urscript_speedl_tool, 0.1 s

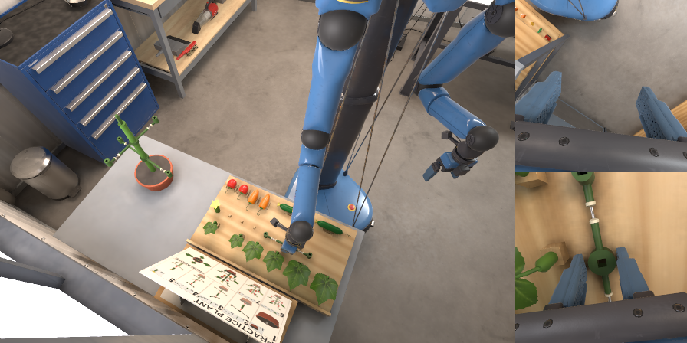R 97 1128 302, -12 99 7, 44 0 90, 39. L 643 914 492, 0 100 0, 100 0 10, 94. Base. Camera 1158, -2 87 49, 100 2 0

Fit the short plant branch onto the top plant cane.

speedl(in_tool([-0.003, -0.002, 0.013, 0.00, 0.00, 0.00]), a=5) # right
rq_move(149) # right
speedl(in_tool([0.000, 0.000, 0.000, 0.00, 0.00, 0.00]), a=5) # left
rq_move(0) # left
set_base([0.000, 0.000, 0.00])
